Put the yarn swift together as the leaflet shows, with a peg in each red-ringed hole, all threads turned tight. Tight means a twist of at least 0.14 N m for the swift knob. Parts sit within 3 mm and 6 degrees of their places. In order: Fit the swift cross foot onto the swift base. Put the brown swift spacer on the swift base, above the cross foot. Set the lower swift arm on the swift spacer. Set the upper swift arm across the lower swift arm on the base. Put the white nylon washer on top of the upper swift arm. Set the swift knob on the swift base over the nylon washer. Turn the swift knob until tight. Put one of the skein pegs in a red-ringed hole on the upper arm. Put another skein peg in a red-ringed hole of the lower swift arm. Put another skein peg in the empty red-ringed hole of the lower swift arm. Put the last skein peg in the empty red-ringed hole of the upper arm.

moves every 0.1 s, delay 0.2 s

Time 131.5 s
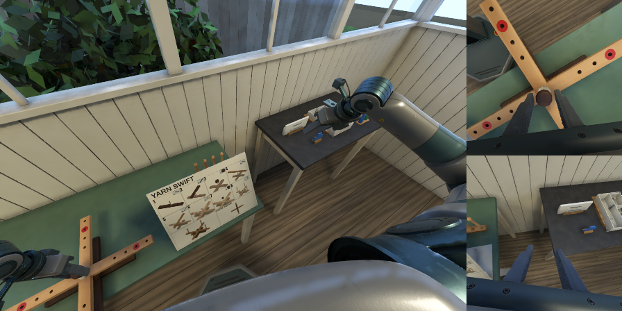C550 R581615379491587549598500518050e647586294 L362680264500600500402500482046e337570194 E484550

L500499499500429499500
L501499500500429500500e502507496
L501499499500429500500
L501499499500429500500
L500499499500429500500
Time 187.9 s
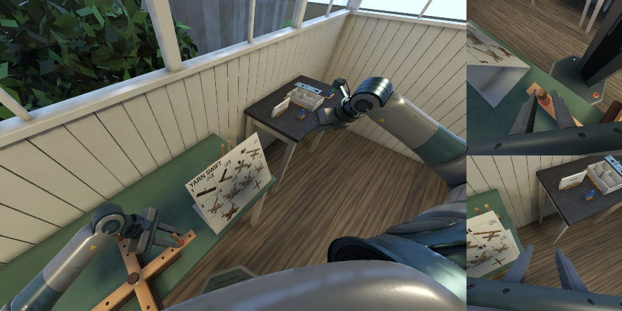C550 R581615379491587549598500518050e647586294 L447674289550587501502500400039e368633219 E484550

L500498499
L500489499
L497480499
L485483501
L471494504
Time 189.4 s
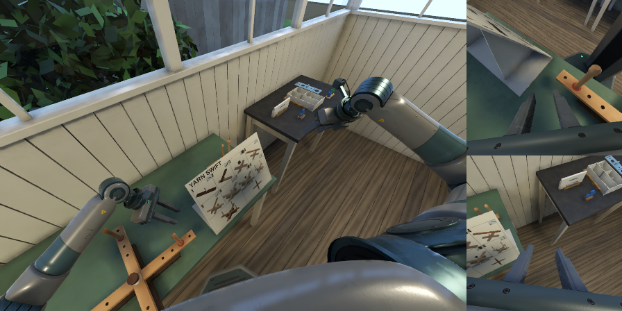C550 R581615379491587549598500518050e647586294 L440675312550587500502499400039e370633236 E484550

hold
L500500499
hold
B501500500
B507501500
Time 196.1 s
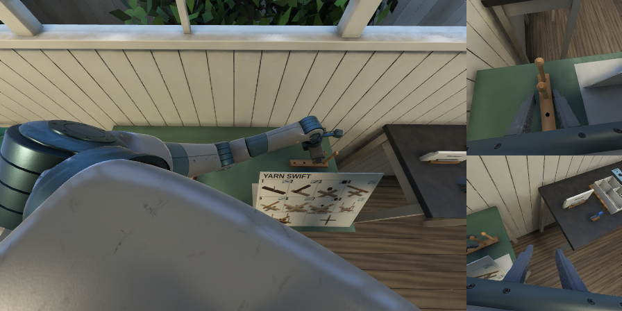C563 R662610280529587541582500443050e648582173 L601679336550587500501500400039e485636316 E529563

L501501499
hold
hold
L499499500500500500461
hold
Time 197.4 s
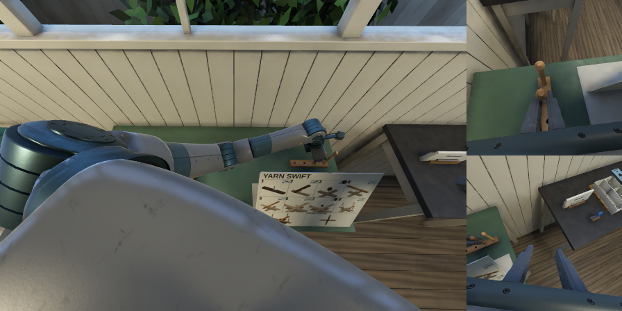C563 R662610280529587541582500443050e648582173 L604681336550586500501500400011e488635316 E529563

L491450510
L486447517500499500500e500487520
L481448524e497486522
L476450529500499500500
L473453533500499500500
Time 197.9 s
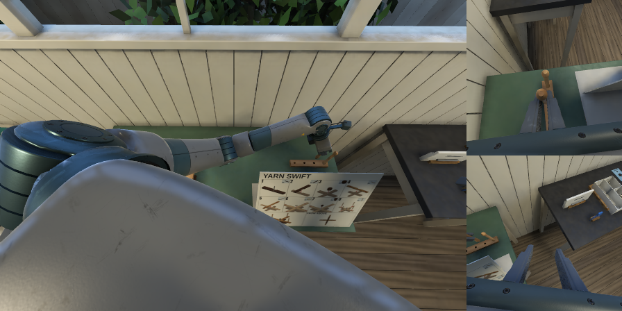C563 R662610280528587541582500443050e648582173 L602666338551586501501500400011e488632321 E529563

L472455535500498500500
L471457536500497500500
L471458534500497500500e491484524
L473463529500497500500
L481474520500497500500
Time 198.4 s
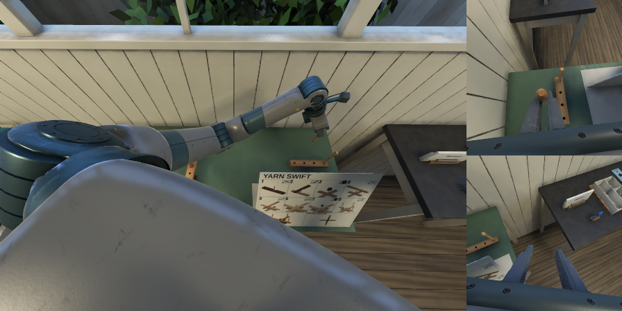C563 R662611280528587541582500443050e648582173 L592647351551586502504500400011e483626331 E529563

L489486510
hold
hold
hold
hold
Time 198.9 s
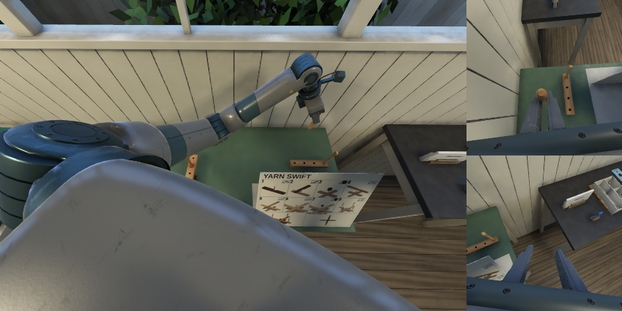C563 R662611280528587541582500443050e648582173 L585637359550586504508500400011e481623337 E529563

B499499502
B496496508
B492491518
B487486528
B483481536
B479477545
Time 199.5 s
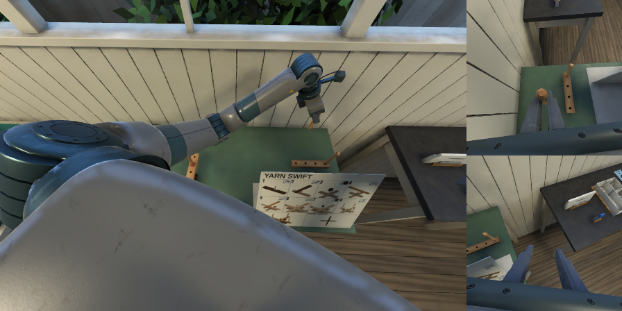C563 R662610279529587540582500443050e648581172 L585637359550586504508500400011e481622336 E529563

B476473553
L498499500 B472469561
B470466567
B468463573
B466460577
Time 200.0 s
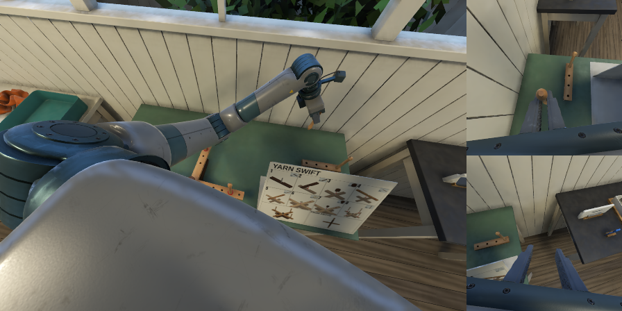C563 R662610279529587541582500443050e648581172 L585637359551586504508500400011e481623336 E529563

B464458580
B463457582
B463456584
B463456585
B464456583
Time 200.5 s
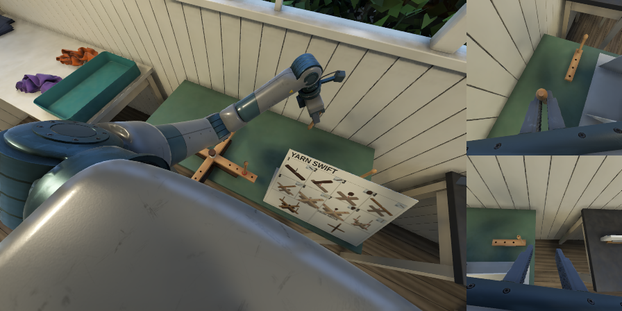C563 R662610280529587540582500443050e648582173 L585637359551586504508500400011e481623337 E529563

B465458581
B466460578
B467462573
B469465567
B473469561
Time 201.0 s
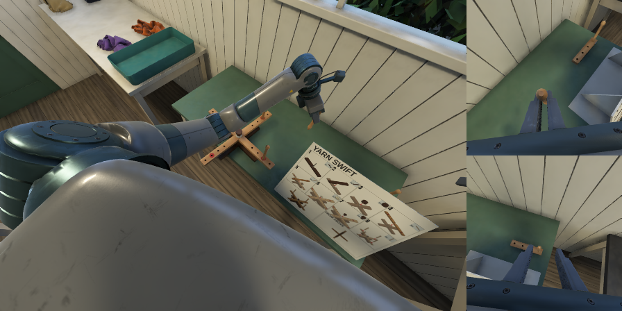C563 R662611280528587540582500443050e650582175 L585637360551586504508500400011e478623334 E529563

B476473554
B479476546
B482481538
B487486529
B491491519
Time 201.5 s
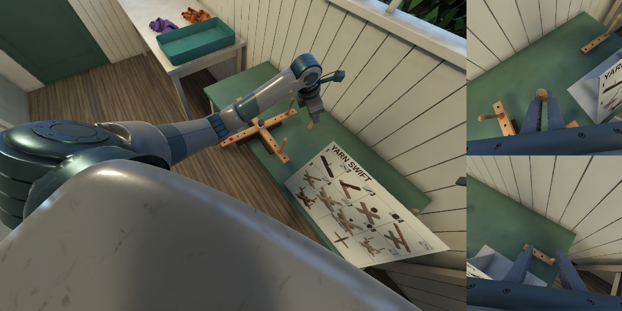C563 R662611280529587540582500443050e648582174 L585637360551586504508500400011e480623337 E529563

B496495509
hold
hold
hold
hold
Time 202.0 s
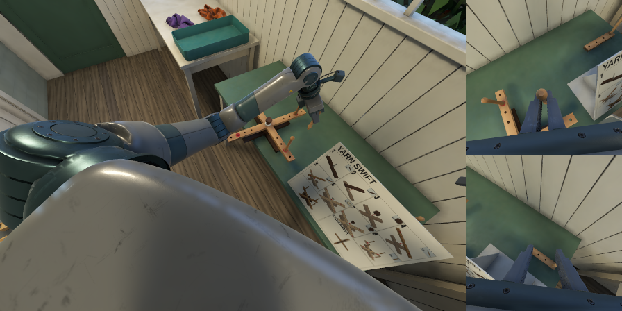C563 R662610280529587541582500443050e648582174 L585637360551586504508500400011e480623337 E529563

hold
hold
hold
hold
hold
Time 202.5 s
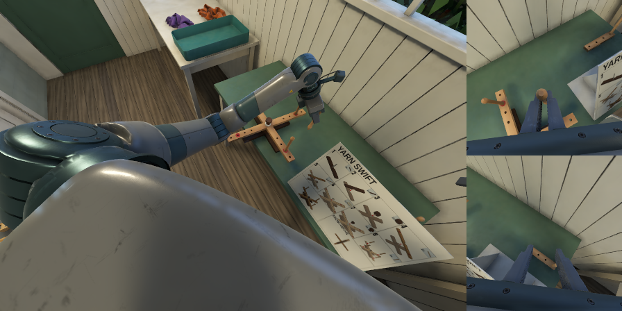C563 R662610280529587541582500443050e648582173 L585637359551586504508500400011e481623337 E529563

hold
L488501515500499500500
L478505531500498500500
L468510547500497500500
L464514554500496500500e472497513
L463516556500496500500e472498511
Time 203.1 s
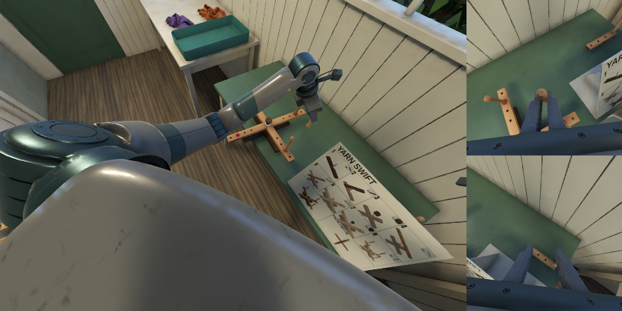C563 R662611280528587541582500443050e648582173 L581638365550586505509500400011e475622340 E529563

L462518555500496500500e474497510
L463519555501496500500
L462520555501496500500
L461520555
L461520554500497499500
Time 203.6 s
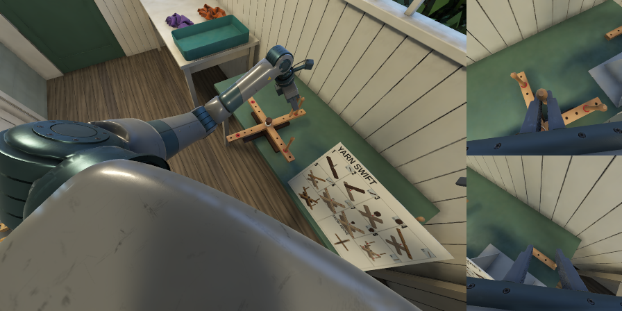C563 R662611280528587541582500443050e648582173 L567646388550586507514500401011e464620344 E529563

L461520554500497499500e483491511
L461521554e487490510
L461521553501497500500e491489511
L461522552e493486512
L464523548e497486511
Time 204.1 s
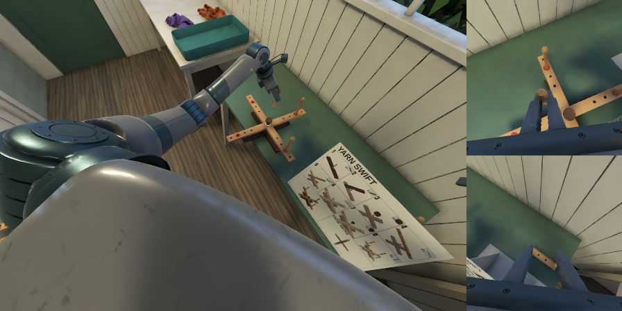C563 R662610280529587541582500443050e648582173 L554654408550586508517499401011e458617348 E529563

L469523542501498500500
L479517527
L488509514
hold
hold
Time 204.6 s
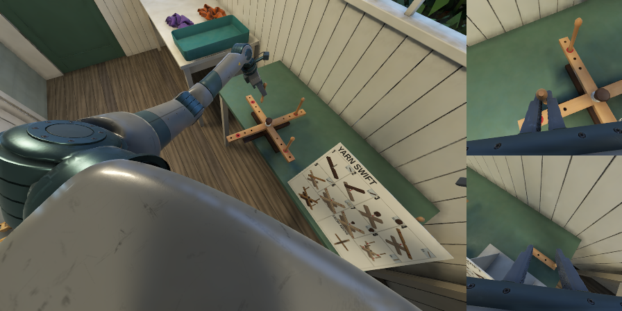C563 R662611279529587541582500443050e648582172 L540664427550586510520500402011e456612352 E529563

hold
hold
L494500500
L489500502
L484500502
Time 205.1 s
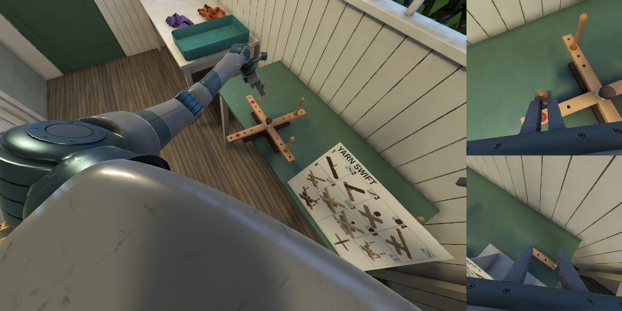C563 R662611280529587541582500443050e648582172 L540664428550586510520500402011e456612352 E529563

L483500503
L483500502
L483500503
L483500503
L484501502
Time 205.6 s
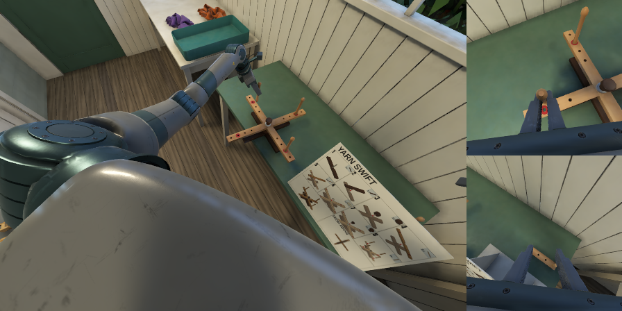C563 R662611280529587541582500443050e648582172 L534664429550586510520500402011e452613352 E529563

L488502501
L492504500
L497505500
L498506500
L499507499
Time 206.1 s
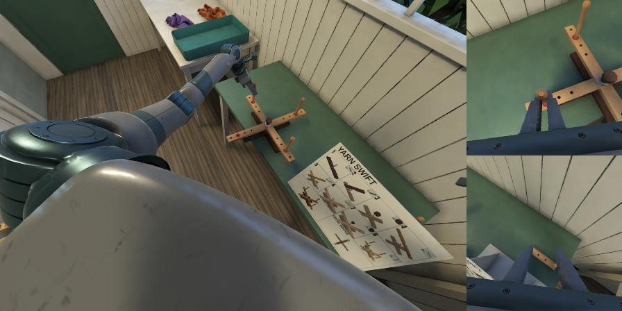C563 R662611280529587541582500443050e648582172 L529665430550586510520500402011e449613352 E529563

L499507499
L499505499
hold
hold
hold
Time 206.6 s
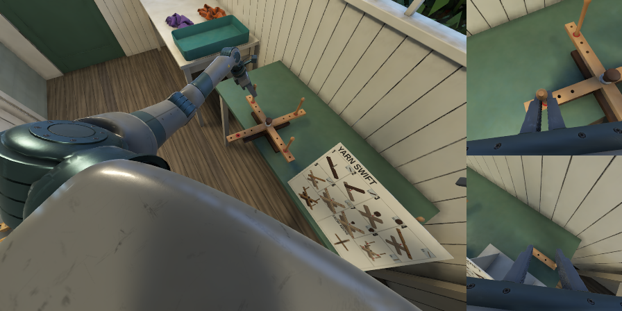C563 R662611280529587541582500443050e648582172 L529668430550586510520500402011e449613351 E529563

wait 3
L499498500
hold
hold
L499502499
L499504499499500500500
L499505499
L499502500500500500528
hold
hold
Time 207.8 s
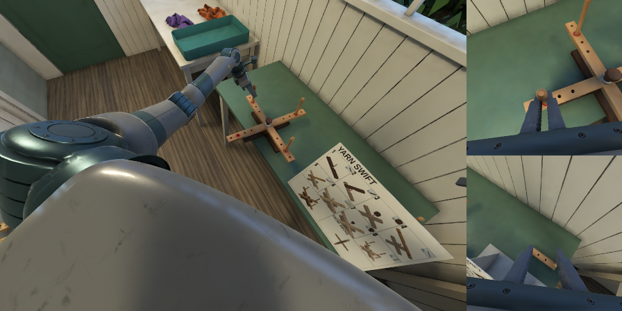C563 R662611280529587541582500443050e648582172 L529670430550586510520499402011e450613352 E529563

hold
L499497499
L499489499
L496480498
L480479495e484501500
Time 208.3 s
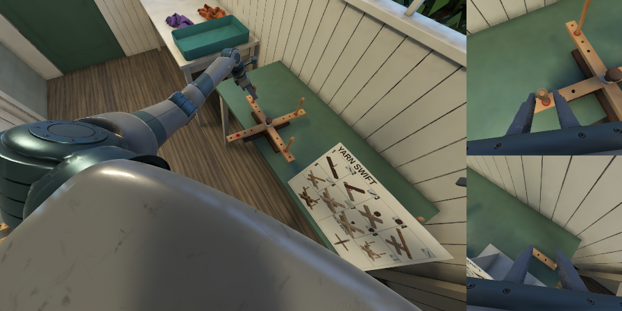C563 R662611280529587541582500443050e648582172 L529670430550586510520500402039e450613351 E529563

L461484491e468507494
L444489486
L437486484499500500511
L440474484
L447462484
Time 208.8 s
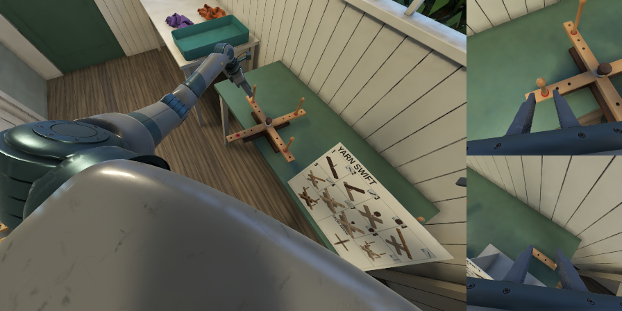C563 R662611280528587541582500443050e648581172 L517663427549586511520500402039e435616349 E529563

L455460485
L461465486
L473478490
L485488494
L495495497
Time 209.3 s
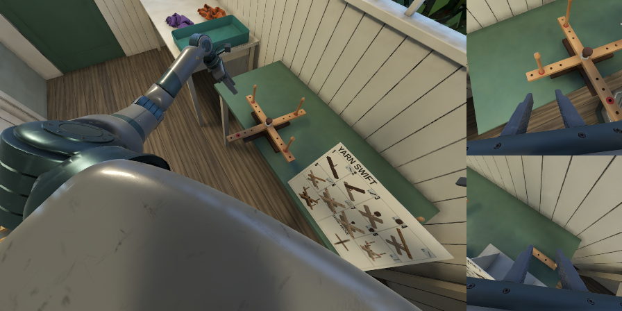C563 R662610280529587541582500443050e649582173 L499651422549586510521500402050e419613347 E529563

L498498499500500500500
L499499499
L499499499
hold
hold
